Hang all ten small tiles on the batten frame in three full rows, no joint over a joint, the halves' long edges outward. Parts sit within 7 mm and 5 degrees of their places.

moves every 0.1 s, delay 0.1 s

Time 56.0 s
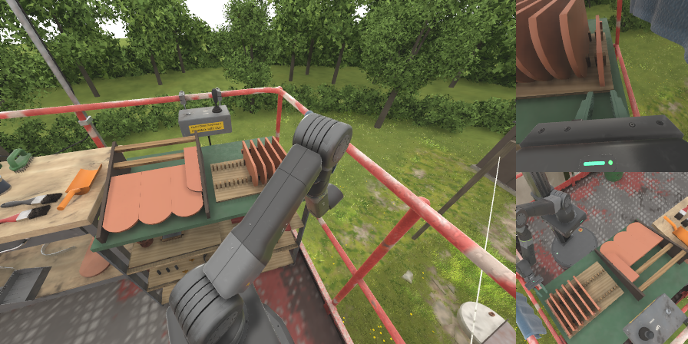C540 R556664418476553581596500528030e536554341

hold
R499499501
R497499510
R494500520
R491500528
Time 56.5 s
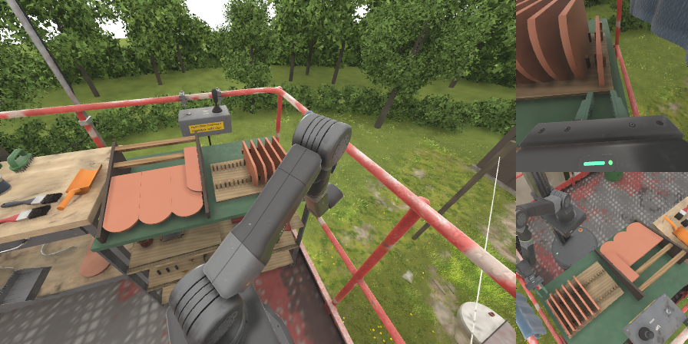C540 R556664420476553581596500528030e536555342

R489500531
R489499531
R491499528
R493499522
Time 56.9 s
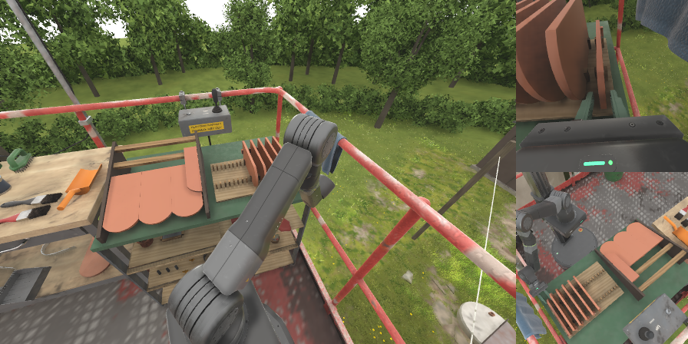C541 R552664433476553581596500528030e532558349

R495499514
R497499506
R499498501
hold
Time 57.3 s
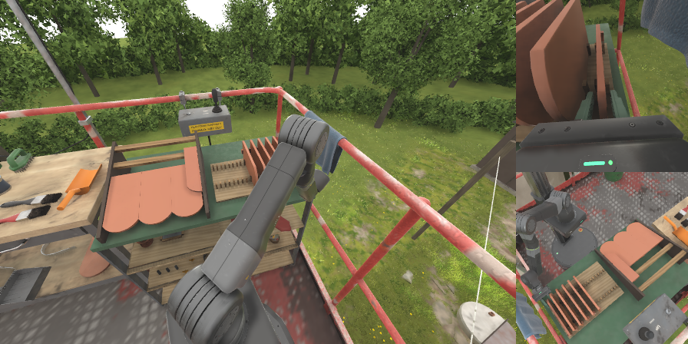C541 R550664440476553581596500528030e529560352

R499499499500500500470
hold
R500499500
R500499500
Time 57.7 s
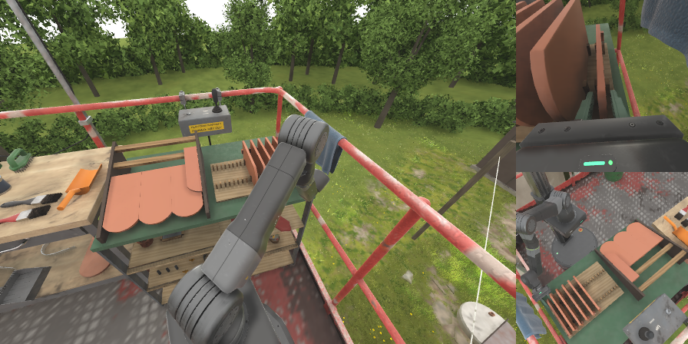C541 R550664440476553581596500528022e529560352

hold
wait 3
R499493499
R499485500501499500500
R499471500
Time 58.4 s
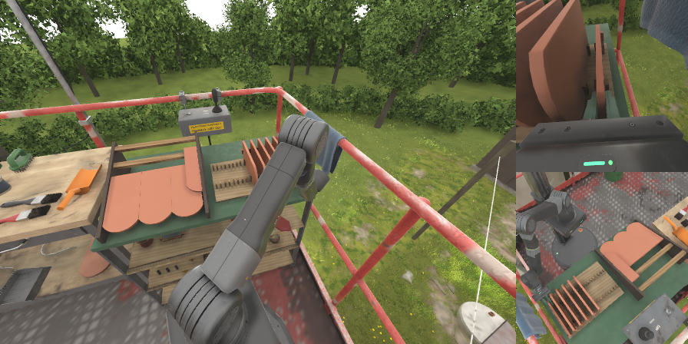C541 R550664440476554581596500528012e529559352

R499459499
R499453498502500503500
R499453498502500506500
R498453499501500508500
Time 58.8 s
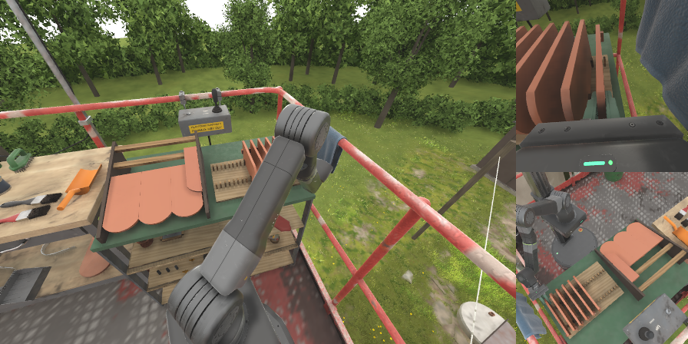C541 R549649440475554581596501529012e526550346

R494452499499500510500
R485453495499500511500
R475456492499500510500
R463466488499500510500
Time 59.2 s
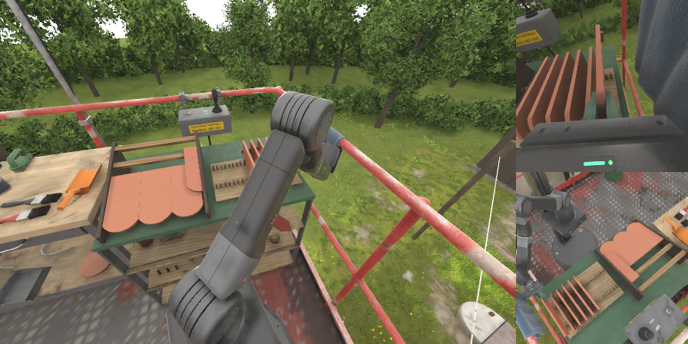C541 R546629439468552579595515528012e522540338

R454476486499499511500
R448487485498499511500
R446494484498500510500
R445498483498500510500
